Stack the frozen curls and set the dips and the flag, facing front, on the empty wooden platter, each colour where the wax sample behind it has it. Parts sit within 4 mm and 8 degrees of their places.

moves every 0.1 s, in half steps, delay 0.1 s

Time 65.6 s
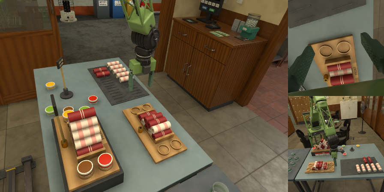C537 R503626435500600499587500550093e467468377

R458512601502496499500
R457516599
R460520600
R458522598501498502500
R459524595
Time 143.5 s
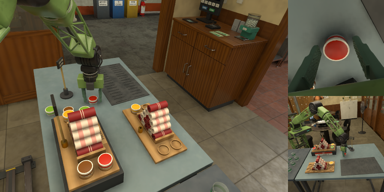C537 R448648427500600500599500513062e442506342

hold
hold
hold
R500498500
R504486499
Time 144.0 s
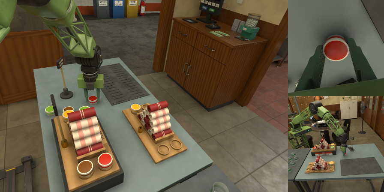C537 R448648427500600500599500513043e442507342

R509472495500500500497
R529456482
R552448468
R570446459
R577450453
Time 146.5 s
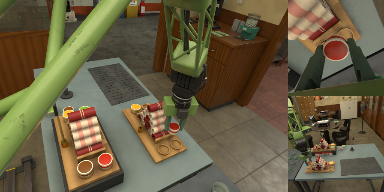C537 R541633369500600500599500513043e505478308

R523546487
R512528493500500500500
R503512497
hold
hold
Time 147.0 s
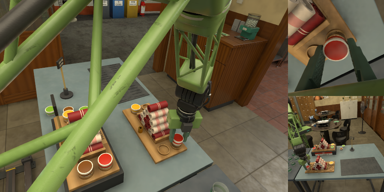C537 R544641367500600500599500513043e509484309

hold
R500508500
R501516502
R501518502
R500514500
R500510500
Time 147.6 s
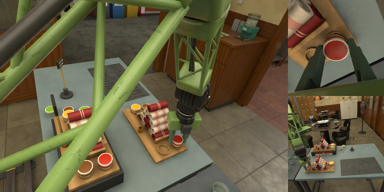C537 R544643367500600500599500513043e509486310

R500506500
R500502500
R500500500500500500508
hold
hold
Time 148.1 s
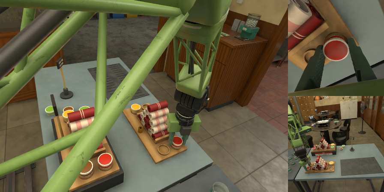C537 R544645367500600500599500513045e509487311

R500500500
R500498500
R498486501
R491470502500500500511
R472448507
R454434514
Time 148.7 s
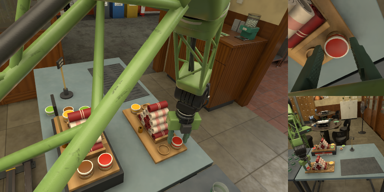C537 R543642368500600500599500513051e508484310

R438426519
R427428521500502500500
R419432524500504500500
R416434524
R415440525498504501500
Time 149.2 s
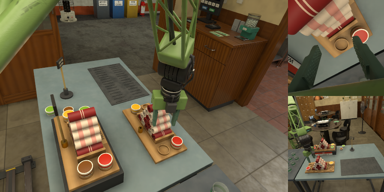C537 R526622373500600500599500511062e493469307

R412446528498506501500
R406468530500506500500
R400492529500506500500
R399512531500506500500
R399520531501508502500
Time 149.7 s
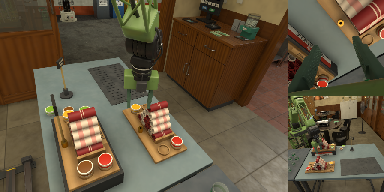C537 R501612380500600500600500506062e475461309

R399524531501508502500
R399524531500508500500
R397524532498508501500
R399522531498506501500
R401522531500506500500
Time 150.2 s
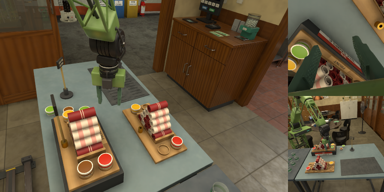C537 R472618389500600500600500499062e458466317

R399526531501506502500
R399530531501506502500
R403534530
R405542528500504500500
R411550526
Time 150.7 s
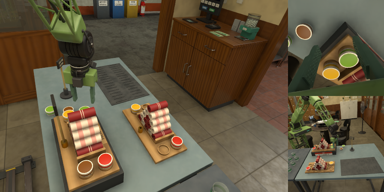C537 R445625397500600500600500494062e440473324

R428554522
R447554517
R466544509
R482528507
R494512502
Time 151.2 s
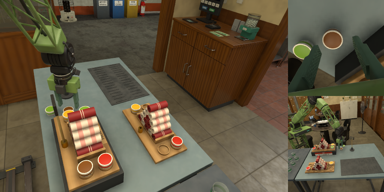C537 R427639403500600499600500492062e428485332

hold
hold
R500500500
R500502500
R497514500
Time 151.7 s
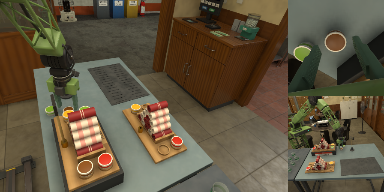C537 R426641403500600500600500492062e428486333

R497526500
R498530501
R500526500
R500518500
R500512500
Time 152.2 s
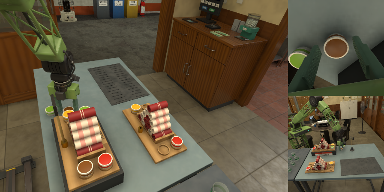C537 R426648403500600500600500492062e427491335

hold
hold
R500500500500502500479
hold
hold
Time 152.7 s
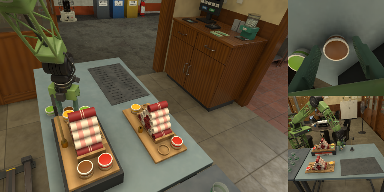C537 R426648403500600500600500491062e427491335

hold
hold
hold
R500498500
R502486499
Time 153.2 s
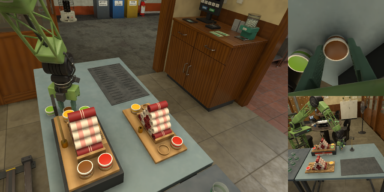C537 R426648403500600500600500491043e427491335

R507470497500500500497
R521444491
R537426485
R552414478
R561416474
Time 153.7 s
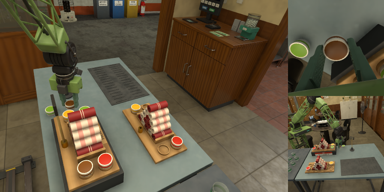C537 R432635401500600500600500491043e430482331

R570424472
R580436469500502500500
R592462464
R598484459500504500500
R601496459
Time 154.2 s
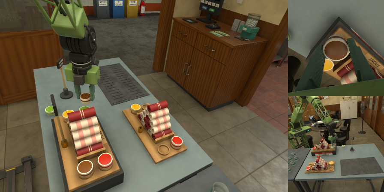C537 R454618392500600500600500490043e444466319

R601498459499504498500
R601498459499504498500
R601502459500504500500
R601510459500504500500
R598518459500504500500
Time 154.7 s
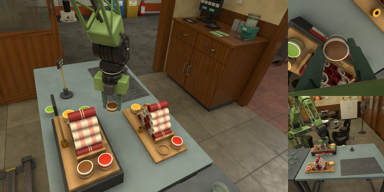C537 R485619379500600500599500486043e466463312

R597528460499504498500
R597532460499504498500
R595536462500504500500
R595536462500504500500
R595536462
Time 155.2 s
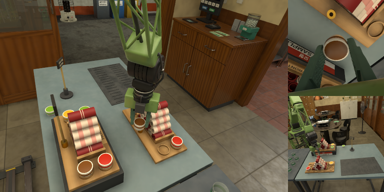C537 R511628368499600500598500482043e486468310

R593538463
R582540467
R562542475500502500500
R537536485
R518524491
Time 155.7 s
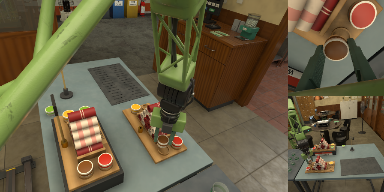C537 R530638361499600500598501481043e500475308

R505514496
hold
hold
hold
hold
R500506500
